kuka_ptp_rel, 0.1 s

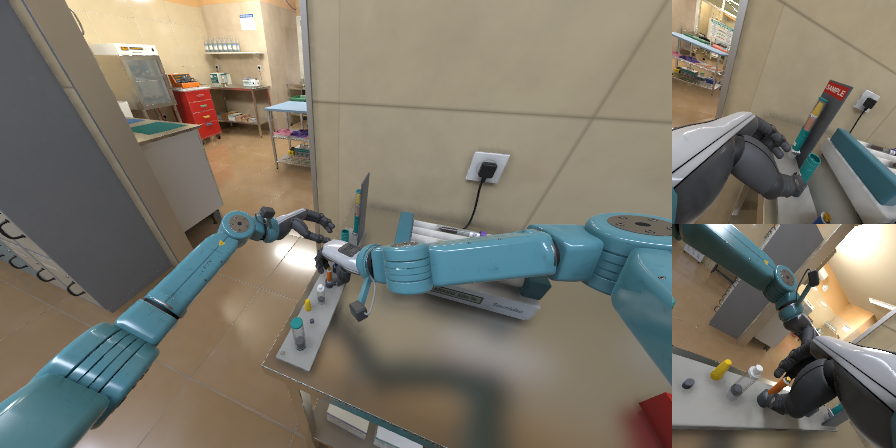R joints 92 43 -98 124 24 -52 73, 516 -61 50, 29 18 -94, 80 50 34, 24, tips 15 28 125, 24 67 126, 7 66 125. L joints 66 8 -44 57 -89 47 -161, 632 -72 78, -28 -86 -43, -95 31 0, 38, tips 15 -20 124, 21 -73 125, 4 -73 125. Torso joints 259. Base. Head -10 36. Camera 173 -15 449, 79 -14 -59, -17 -99 0

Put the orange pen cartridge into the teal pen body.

R: GRIP(19.8)
R: SET_thumb({thumb_x 0.1, thumb_y 4.2, thumb_z 0.2})
R: SET_index({index_x 0.0, index_y -3.7, index_z 0.0})
R: SET_middle({middle_x 0.0, middle_y -3.0, middle_z 0.0})
L: GRIP(38.1)
